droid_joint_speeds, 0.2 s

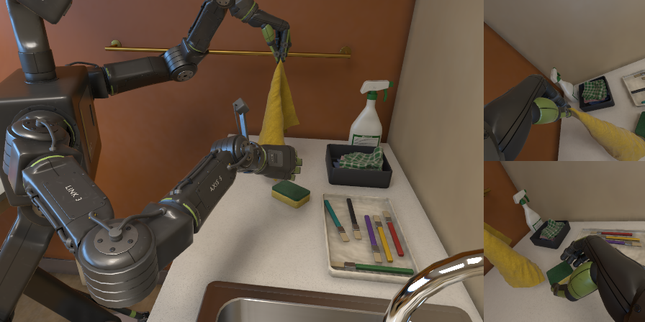R joints 71 64 -70 117 59 -37 95, 528 -141 1081, 18 80 -57, 98 -22 0, 47, tips 15 15 125, 21 77 125, 4 77 125, -13 78 122, -28 80 109. L joints 94 13 -43 77 42 -100 36, 610 77 1279, 22 -5 -97, -97 8 -22, 0, tips 13 -43 125, 17 -52 126, 4 -48 126, -12 -47 121, -28 -49 109. Torso joints 440. Base. Camera 254 -881 1483, 22 86 -46, 97 -25 0

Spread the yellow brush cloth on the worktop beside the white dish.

[0.00, 0.00, 0.00, 0.00, 0.00, 0.00, 0.00, 0.51, 0.000, 0.000, 0.000, 0.000, 0.000, 0.000, 0.000, 0.000, 0.000, 0.000, 0.000, 0.000, 0.000, 0.000, 0.000, -0.06, 0.07, 0.14, 0.06, 0.26, 0.11, -0.36, 1.00, 0.000, 0.000, 0.000, 0.000, 0.000, 0.000, 0.000, 0.000, 0.000, 0.000, 0.000, 0.000, 0.000, 0.000, 0.000, 0.000, 0.000, 0.000, 0.00]
